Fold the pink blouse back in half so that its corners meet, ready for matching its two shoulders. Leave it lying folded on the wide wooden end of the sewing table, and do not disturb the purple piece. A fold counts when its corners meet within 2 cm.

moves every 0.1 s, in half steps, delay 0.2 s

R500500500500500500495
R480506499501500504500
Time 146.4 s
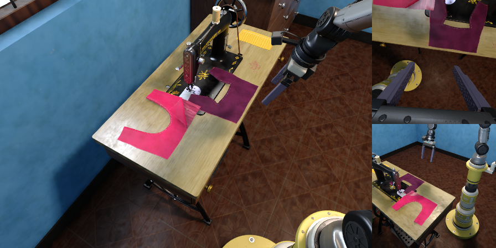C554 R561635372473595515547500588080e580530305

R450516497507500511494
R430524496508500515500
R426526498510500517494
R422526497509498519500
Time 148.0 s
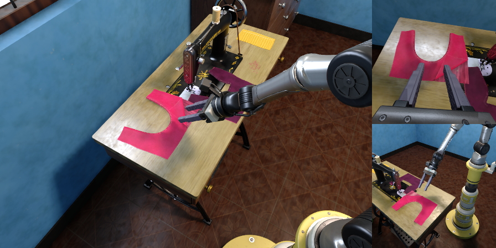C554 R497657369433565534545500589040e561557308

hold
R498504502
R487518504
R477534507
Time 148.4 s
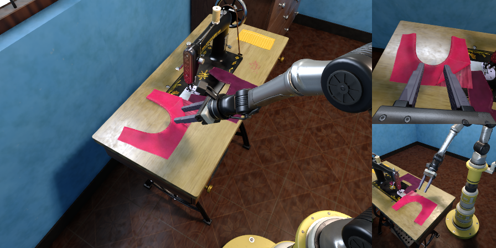C554 R495657369432564535546500589040e560559308

R475542507
R477544507
R483546506
R487546504
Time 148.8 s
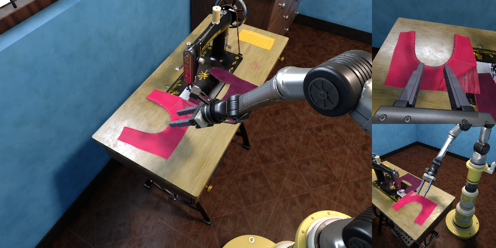C554 R491664370432564535545500589040e557565311

R492540503
R495530503
R500516502500498500500
R500504500
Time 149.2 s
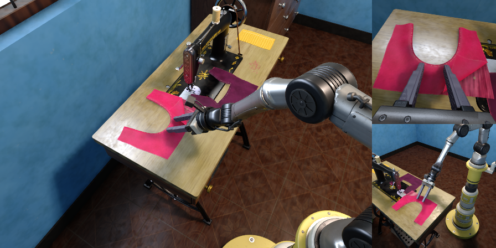C554 R488674371432564535546500589040e553573314

hold
hold
R502504498500500500490
hold
hold
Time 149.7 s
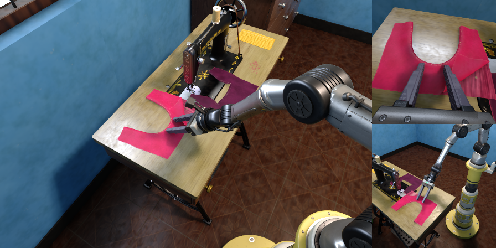C554 R488674372431564535545500589040e553575315

hold
R500504498498500498490
hold
hold
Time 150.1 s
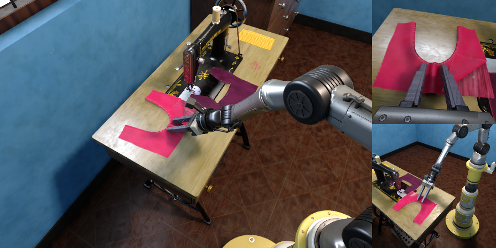C554 R488674372431563535545500589023e553575315

hold
R502504498500500500490
hold
hold
hold
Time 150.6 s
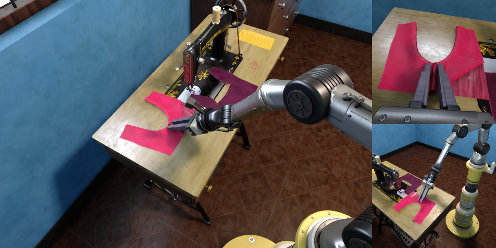C554 R488674372431563535545500589010e553575315

R500504498498500498495
R500504498498500498495
hold
hold
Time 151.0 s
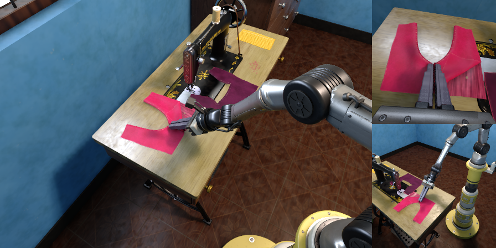C554 R488674372431564535545500589003e553575315

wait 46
R502500498
R502480498
R502456498
R502440500
R502434498
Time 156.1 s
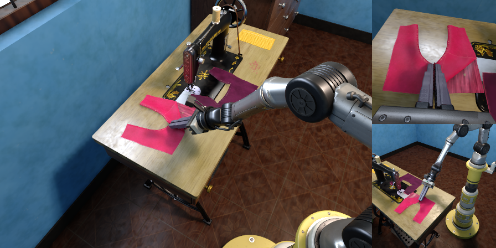C554 R488671371431564534545500589003e553573314

R504430499498500498500
R505428497497500494500
R506428497495498491500
R507434495495498491500
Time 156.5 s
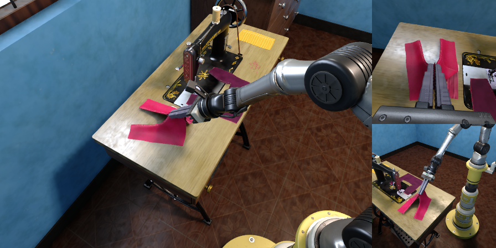C554 R489656371432565534545500589003e556561310

R507446495492496485500
R503458494489496478500e487440506
R503466496489496476500e485448508
R503468496489496476500
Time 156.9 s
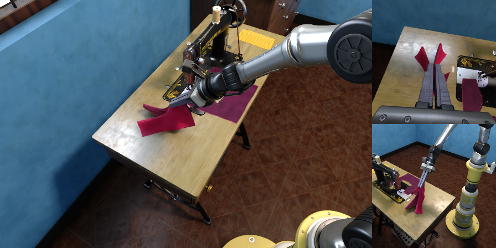C554 R490643370439573529543500590003e557546309

R503468492489496476500
R504466488489494476500
R506464483489492476500
R508464471491490479500
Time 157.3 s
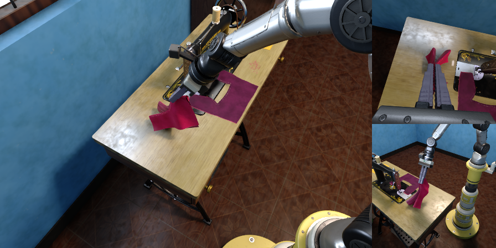C554 R491636368452585521540500592003e553536310

R506462456494488485500
R502466444497488490500
R501474436497488492500
R499484431497488492500
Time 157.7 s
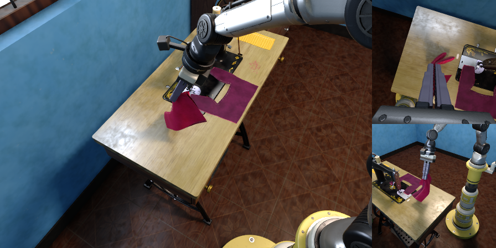C554 R492628360463592513532500595003e553532305

R495490431497488494500
R497494449499492496500
R499498476
hold
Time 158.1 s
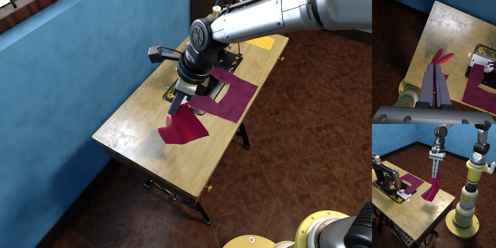C554 R492624346468594508524500597003e555528296

R500502500
hold
hold
hold
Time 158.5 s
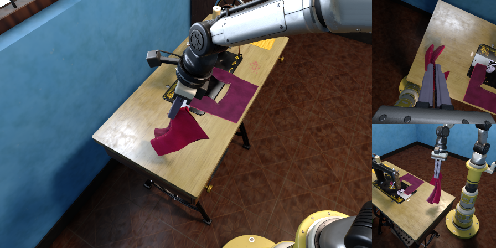C554 R492624344468594508524500597003e556527295

hold
hold
hold
hold
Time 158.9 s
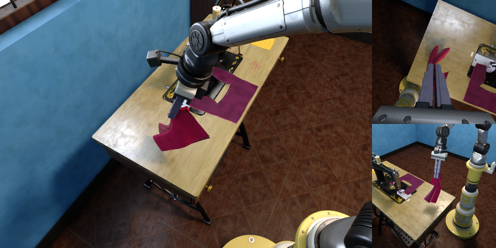C554 R492624344468594508524500597003e556527295

hold
hold
hold
hold
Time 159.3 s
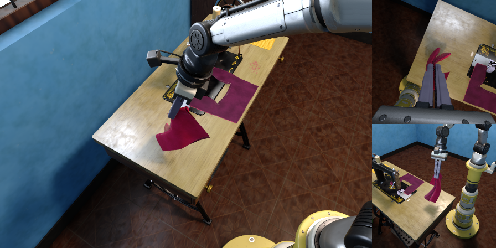C554 R492624344468594508524500597003e556527295

hold
hold
hold
hold
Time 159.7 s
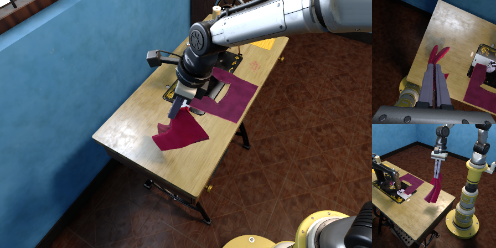C554 R492624344468594508524500597003e556527295

hold
hold
hold
hold
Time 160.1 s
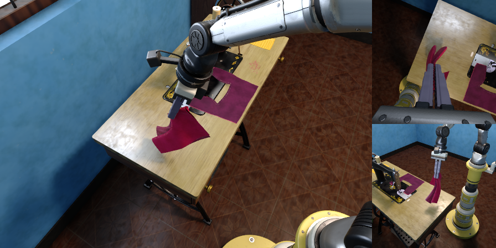C554 R492624344468594508524500597003e556527295

hold
hold
hold
hold
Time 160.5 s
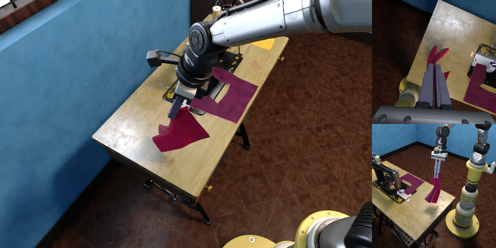C554 R492624344468594508524500597003e556527295

hold
hold
hold
hold
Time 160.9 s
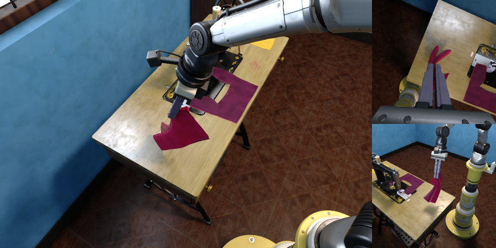C554 R492624344468594508524500597003e556527295

hold
R502500472
R502500442
R504500430
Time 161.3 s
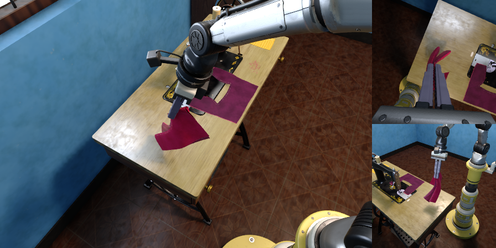C554 R492624343468594508524500597003e556527295

R504500428
R506500426
R506502424
R509504420
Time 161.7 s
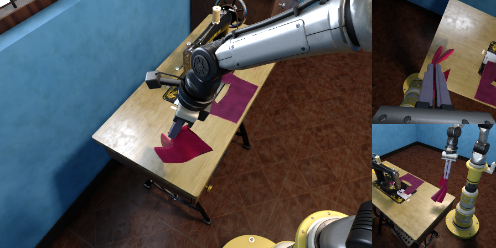C554 R493624328468594508524499597003e560524287

R513506417
R520510414
R526516415
R532536428
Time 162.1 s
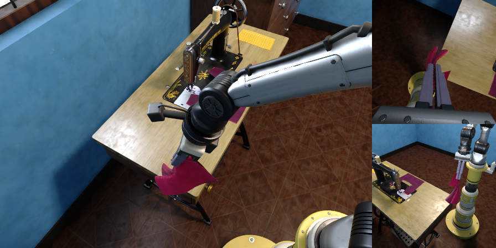C554 R495626310468594508524499597003e565522278

R534560442
R528578459
R522586473
R517576492
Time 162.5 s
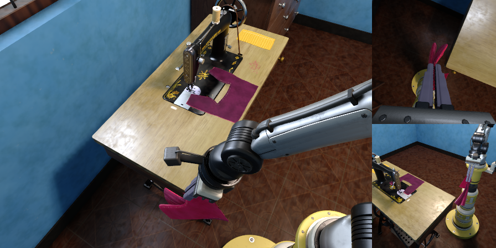C554 R502636295468594508524499597003e569522274

R515562510e469534518
R513554520e492544513
R517554525e507552511
R518554531e513556512
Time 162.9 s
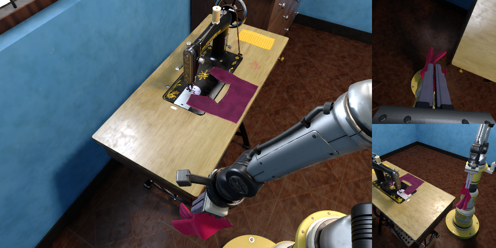C554 R506652294468594508524500597003e559527277

R497542538500502500500e489542519
R468522542500506500500e459522531
R449512545500508498500e440510536
R439508548500506500500e436508540
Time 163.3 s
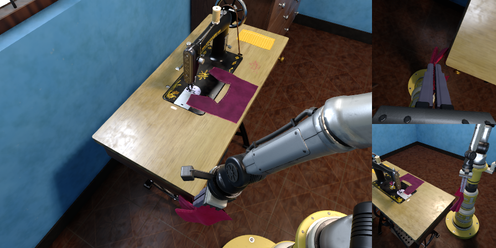C554 R506662302468594508525500597003e559538280

R439510550500506500500e436510540
R440514552500508500500
R442516553500508500500
R446514553502508500500
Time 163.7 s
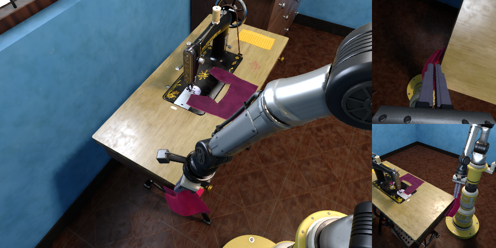C554 R493664313469595509530500595003e545540289

R456514556502502502500
R467512562500492502500
R477508563500486500500
R485506565502486502500
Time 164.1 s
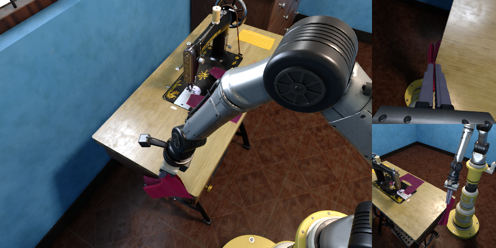C554 R482667326469594510533500595003e534545298

R492506559503480508500
R497504552502474514500
R505500551503472519500
R515500553503472521500
